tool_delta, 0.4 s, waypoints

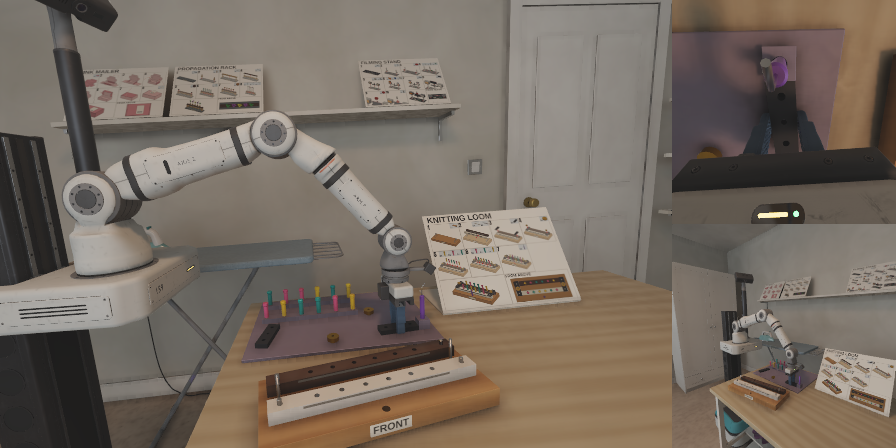R 135 384 736, 0 100 0, 16 0 -99, 31. Base. Camera 406, -1 15 99, 100 6 0

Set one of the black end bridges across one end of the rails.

R502515362500500513470
